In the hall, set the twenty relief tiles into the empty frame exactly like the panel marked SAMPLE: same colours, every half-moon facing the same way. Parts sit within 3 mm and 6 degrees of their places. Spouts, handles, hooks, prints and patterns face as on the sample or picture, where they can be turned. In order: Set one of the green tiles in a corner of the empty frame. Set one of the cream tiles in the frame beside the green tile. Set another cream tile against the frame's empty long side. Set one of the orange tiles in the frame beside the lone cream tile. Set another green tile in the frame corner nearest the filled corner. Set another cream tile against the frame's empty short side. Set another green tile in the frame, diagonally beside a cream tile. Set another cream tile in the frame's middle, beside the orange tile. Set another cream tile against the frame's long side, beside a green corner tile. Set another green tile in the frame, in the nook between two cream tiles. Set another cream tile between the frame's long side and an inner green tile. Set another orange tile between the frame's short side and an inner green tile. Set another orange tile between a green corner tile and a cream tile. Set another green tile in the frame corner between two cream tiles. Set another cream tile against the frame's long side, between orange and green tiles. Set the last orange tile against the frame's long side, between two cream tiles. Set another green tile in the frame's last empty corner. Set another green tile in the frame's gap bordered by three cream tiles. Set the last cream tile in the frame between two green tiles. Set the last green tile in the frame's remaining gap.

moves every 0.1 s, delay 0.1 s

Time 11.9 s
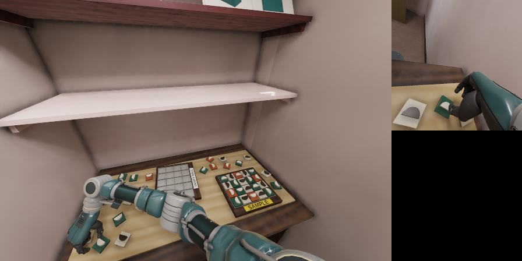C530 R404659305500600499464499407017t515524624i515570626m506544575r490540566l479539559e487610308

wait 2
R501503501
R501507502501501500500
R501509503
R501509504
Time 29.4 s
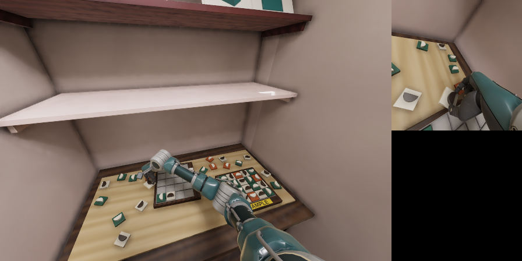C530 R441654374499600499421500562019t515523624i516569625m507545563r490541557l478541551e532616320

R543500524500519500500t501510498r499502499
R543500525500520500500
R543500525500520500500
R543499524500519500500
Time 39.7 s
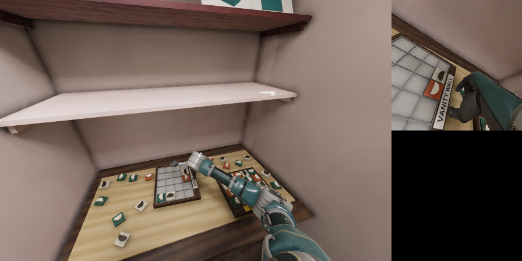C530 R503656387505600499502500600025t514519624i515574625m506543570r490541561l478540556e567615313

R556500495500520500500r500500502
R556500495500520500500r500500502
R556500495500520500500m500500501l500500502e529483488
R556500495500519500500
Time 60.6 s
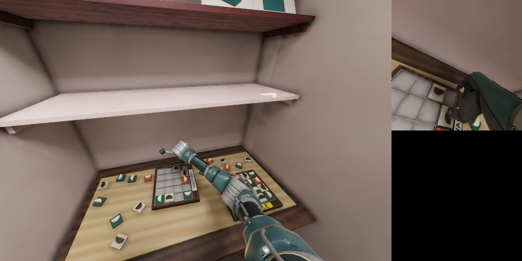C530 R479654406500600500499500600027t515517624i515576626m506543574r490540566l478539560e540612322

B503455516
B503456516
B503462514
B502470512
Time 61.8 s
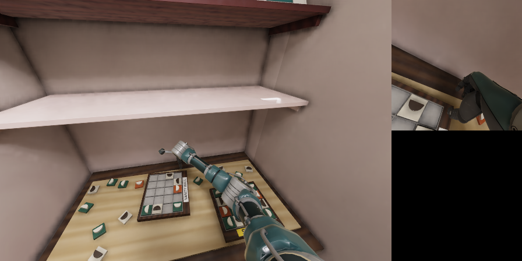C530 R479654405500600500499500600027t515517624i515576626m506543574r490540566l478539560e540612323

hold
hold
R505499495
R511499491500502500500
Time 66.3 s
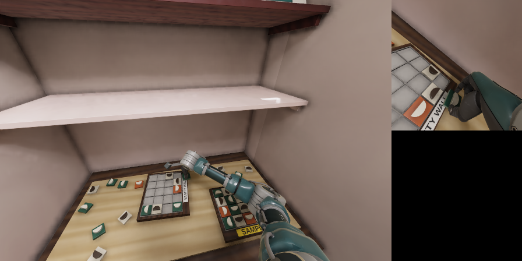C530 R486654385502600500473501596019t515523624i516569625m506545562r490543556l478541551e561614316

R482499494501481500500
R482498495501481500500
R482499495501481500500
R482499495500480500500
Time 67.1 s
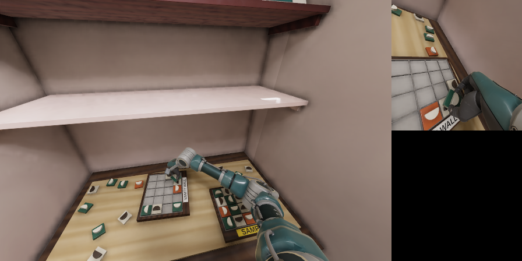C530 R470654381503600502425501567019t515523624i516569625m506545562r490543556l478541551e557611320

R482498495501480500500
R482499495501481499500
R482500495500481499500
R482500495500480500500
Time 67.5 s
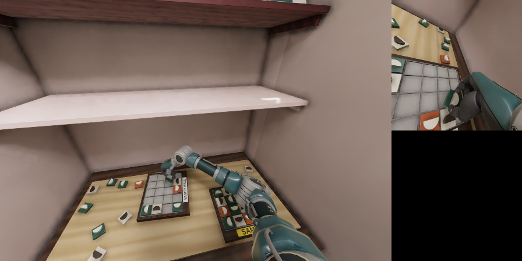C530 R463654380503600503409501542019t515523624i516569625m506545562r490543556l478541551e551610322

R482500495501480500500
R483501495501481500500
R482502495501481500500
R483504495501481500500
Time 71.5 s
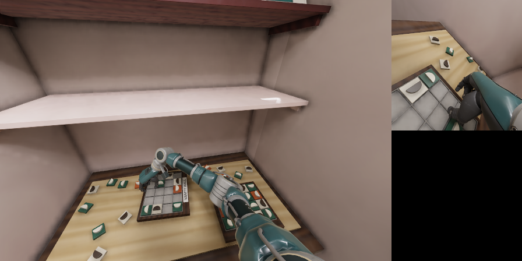C530 R440656359499600504408501460025t515519624i515575625m506543571r490541562l478540556e528610324

R473499448499481500500l500500502
R472499448499481500500
R472499448499480499500m500500501r500500501
R472499449499480499500l501500501
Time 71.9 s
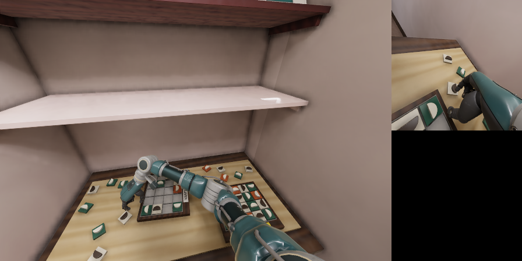C530 R428656338499600503423501436026t515519624i515575625m506544574r490540565l478540558e520612322

R472499449499480499500
R473499449499481500500
R473500449499481500500
R473503450499481499500
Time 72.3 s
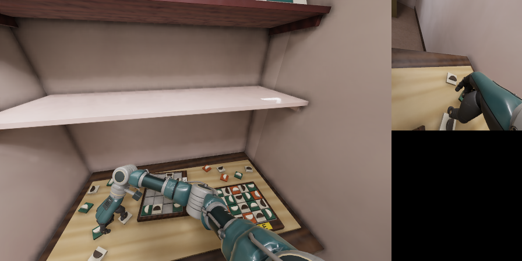C530 R417657317499600501444500417026t515519624i515575625m506544574r490540566l479540559e507613318

R475508455500482499500l500499501
R480513463500485500500
R489515477500489500500
R496513490500494500500
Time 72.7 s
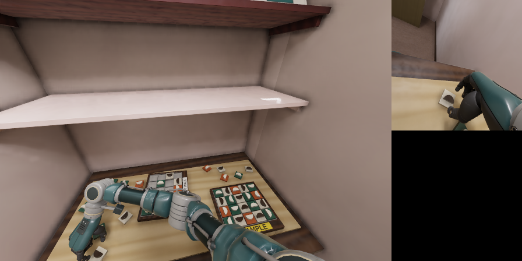C530 R408661300500600500466500406026t515519624i515575625m506544574r490540566l479539560e493612310

R499508497
hold
R500500499500500500500
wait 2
R500502499t500502500i500497500
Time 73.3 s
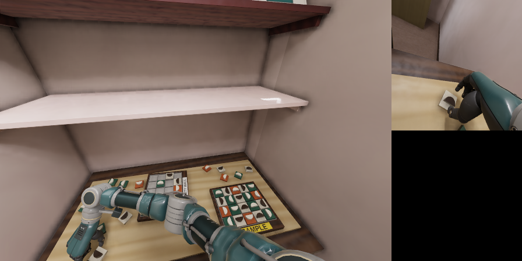C530 R407664299500600500470500405026t515519624i515575625m506544574r490540566l479539560e490613308

R500505500500499500500t500505500i500495500
R500506500
R500505499t500504500i500495500
R500505499t500503500i500495500
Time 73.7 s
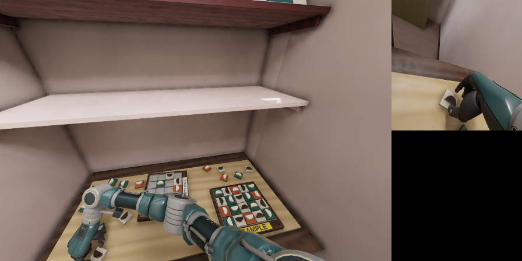C530 R407665299500600500471500404020t515522624i515571625m506544574r490540566l479539560e489613307

R500505499t500503500i500495500
R500504499t500503500i500495500
R500503499t500504500i500495500
Rt500504500i500495500
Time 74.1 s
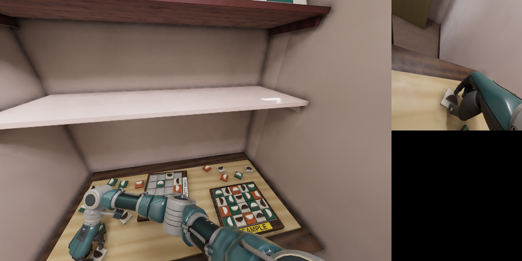C530 R407667299500600500471500404014t515526624i516566626m506544574r490540566l479539560e489613307

Rt500504500i500495500
R501500499t500504500i501494500
Rt500504500i501494500
Rt500501500i500497499
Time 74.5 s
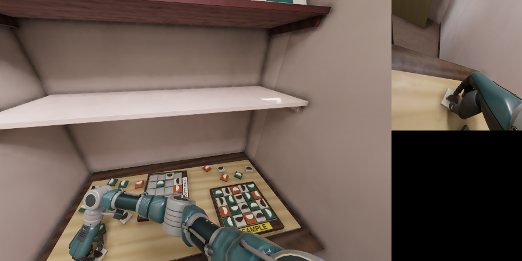C530 R407668299500600500471500404007t515530624i516560626m506544574r490540566l479539560e489613307

R500495499t501506498i501493497m500500499r500500499l500501499
R502488500500502500500t501510497i502489496m500500497r500500497l501500497e503495507
R506475505500505500500t501512496i502489496l501500497
R513469513500509500500t501512497m500500497r500500497l501500497
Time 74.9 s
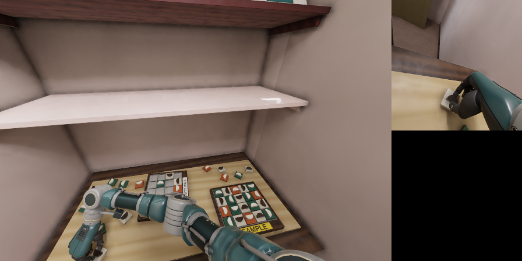C530 R408666299500600500470500405006t515530624i516558625m506544573r491540565l479539559e490613308

R521472524500514500500i501489496m500500497r499500497l500500497
R528480533500518500500m500500497
R532490537500519500500m500500497r500500497l500500498
R533497538500518500500m500500497r500501497l500501498
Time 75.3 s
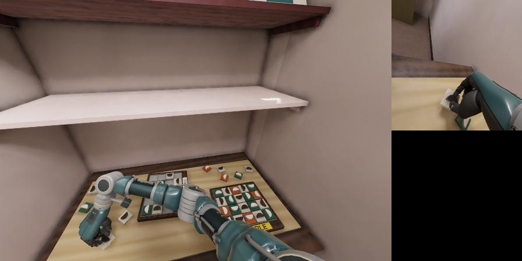C530 R415655309500600500452500412006t515530624i516558625m506544569r490540561l479539555e502612316

R533500538500518499500
R532500538500519499500m500500497r500501498l500501498
R532499539500519500500
R533500539500519500500m500500497r500501498l500501499
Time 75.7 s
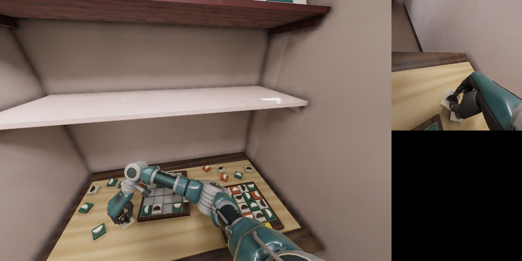C530 R429654326501600500430501428006t515530624i516558625m507544566r490541558l479540553e519614320

R533500539500518500500
R533500538500518499500e532494505
R532499538500519499500m500501499r499501499l500501499
R532499538500519500500
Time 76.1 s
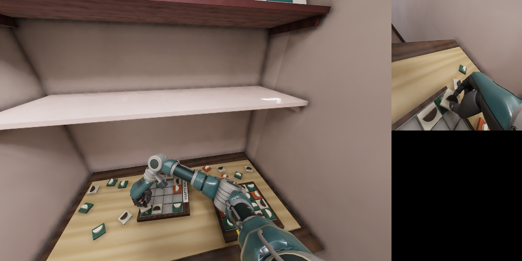C530 R443654343501600500414501450006t515530624i516558625m507544563r490542556l478541552e534613322

R533500539501518500500
R533502538501518499500
R530505535500516499500
R525509530500512500500
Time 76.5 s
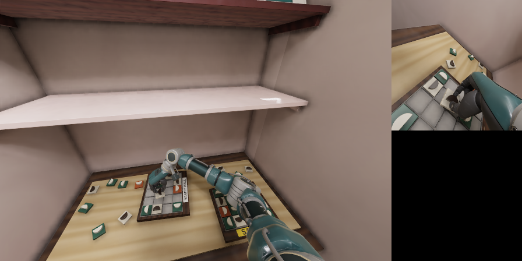C530 R456654360501600500403501475006t515530624i516558625m507545563r490543556l478542551e545611323

R515513518501507500500
R505512505
R500507499
R499502498500500500500
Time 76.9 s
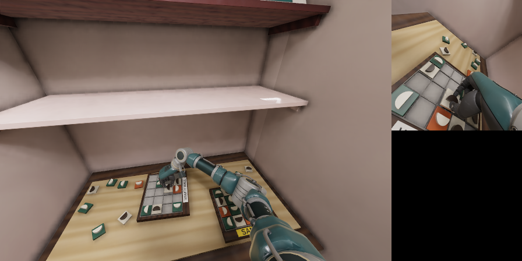C530 R463659368501600500401501487006t515530624i516558625m507545563r489543556l478542551e548611322

R500500498
hold
hold
hold
R499500499500502500500
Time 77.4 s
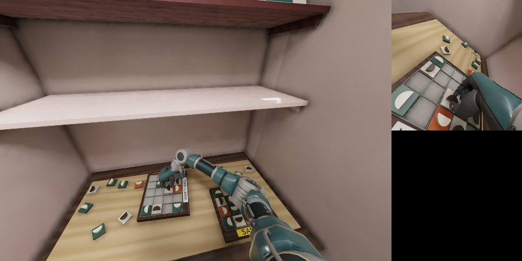C530 R463660368501600500401501487006t515530624i516558625m507545563r489543556l478542551e548612322

R498502500500503500500
R498503499500503500500
R499504499
R500504498
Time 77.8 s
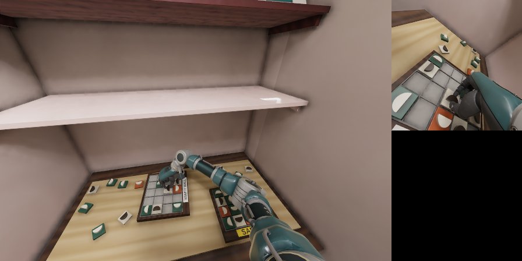C530 R463661368501600499400501490006t515530624i516558625m507545563r489543556l478542551e548612322

R500504498
R500503499
R500503499
hold
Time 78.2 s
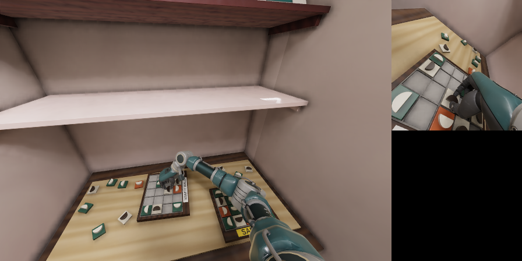C530 R463663369501600500400501490006t515530624i516558625m507545563r489543556l478542551e547613321

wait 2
Rt501506499i501495499
R500498499t499500500i500499500
Rt500499500i500501500
R500497499t500498500i500501500
R500492498t501498500i500502500
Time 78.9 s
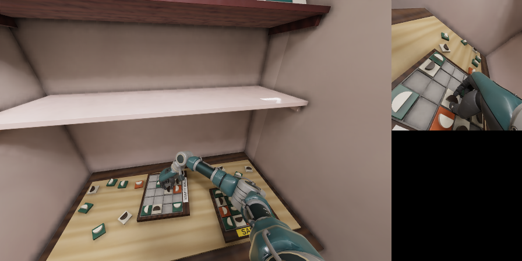C530 R463663369501600499400501490008t515529625i516560626m507545563r489543556l478542551e547613321

R498487497500501500500t500498500i499503500
R488484489500504500500t500495500i499508500m500498503r500500503l501499503
R476485480500508500500t500497500m500499504r500499503l500499503
R466490473500511500500i500506500m500499508r500498507l501498506
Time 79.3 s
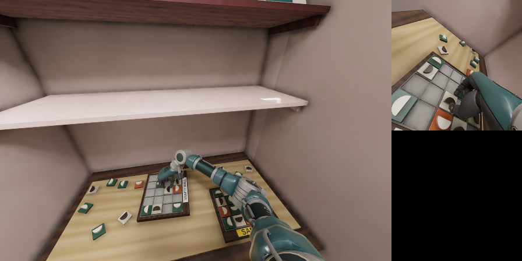C530 R461659367501600499400501493013t515526625i515564626m507545563r490542556l478542551e548612322

R462495471500514501500m500501505r500499504l500499503
R461498470500515501500m500500503l500500503
R461499470500515501500m500500502r500500502l500500502e481509496
R461498470500515500500
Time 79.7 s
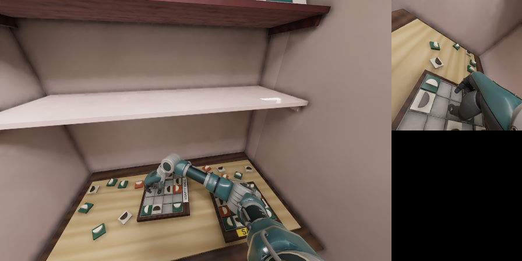C530 R446657356501600499401501512017t515524625i515570626m507544570r490541562l478540556e543615320

R461498470500516500500m499500502r500500502
R461500469500516501500m499500502r500500502l501500501
R462503470500515501500m500500502
R465508473500513500500m500500502
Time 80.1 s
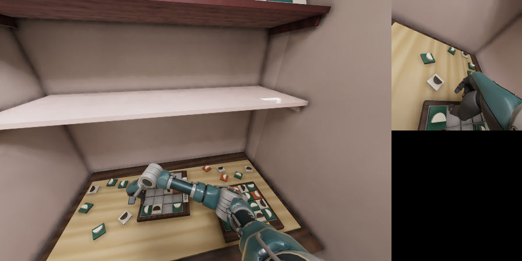C530 R430657344500600499406501534017t515524625i515570626m506543572r490541564l478540558e531620317

R470514477500510500500r500499501l500499501
R481516485501506500500
R492513493
R499507497l501500500
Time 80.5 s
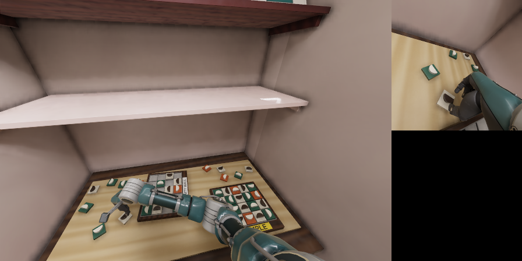C530 R418662335501600500412501547017t515524625i515570626m506543574r490540566l478539559e520625312

R501503498
hold
R500500499
hold
hold
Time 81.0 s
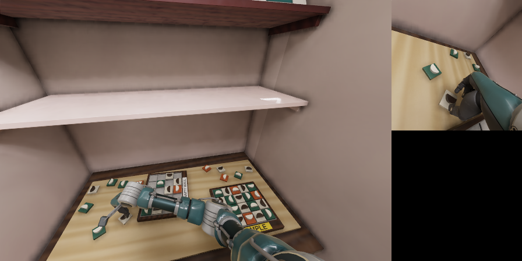C530 R418664335500600500412500548017t515524625i515570626m506543574r490540566l479539560e520626311

hold
R499500499
hold
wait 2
R500506499t500503500i500496500
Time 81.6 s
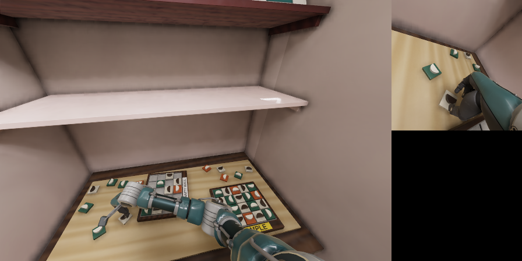C530 R418664335500600500412500548017t515524625i515570626m506543574r490540566l479539560e520626310

R500513499t500506500i500493500
R500512499
R500506499t500505500i500493500
Rt500504500i501493500
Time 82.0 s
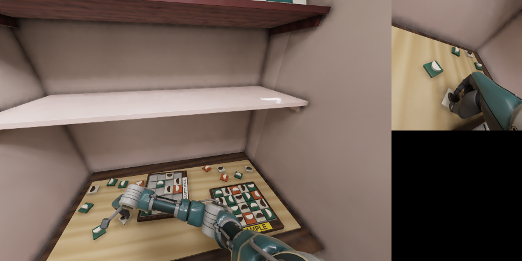C530 R418668335500600500412500548009t515529625i515564626m506543574r490540566l479539560e520627309

Rt500505500i501493500
Rt500502499i500496499
Rt500506498i501493497m500500499r500500499
R500500499500501500500t501510497i502489496m500500497r500500497l500500498
R501495499t501513496i502487495l501500497
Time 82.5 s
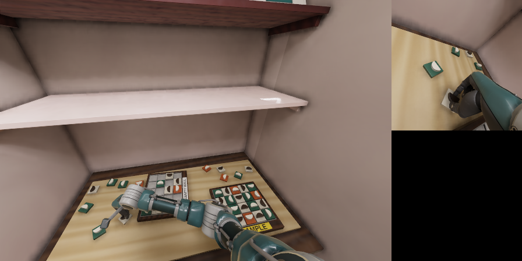C530 R417668335500600500412500548006t515530625i515560626m506544574r490540566l479539559e520627310

R501489499500502500500i502488496m500500497r500500497
R502481501500506500500m500500497r500500497l501501497
R505478502500511500500m500500497
R508478505500515500500m500500497r500500497l500500498
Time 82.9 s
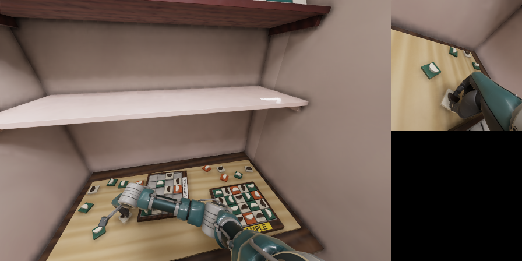C530 R418664335500600500414500551005t515531624i516559626m506544570r490540562l479539556e520626310

R512481508500518500500m500500497r500501497l500500498
R515485510500520499500
R517489512500520499500m500500497r500501498l500501498
R517492513500520499500e502499502
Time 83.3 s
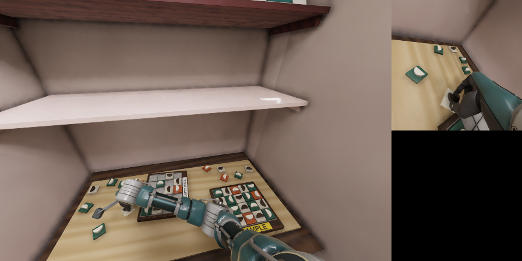C530 R423656339500600500430500571005t515531624i516559626m506544567r490540559l479540553e520627310

R518495513500520499500m500500497r500501498l500501498
R519497514500519499500
R519500513500519499500
R519502513500520499500m500501499r500501499l500501499
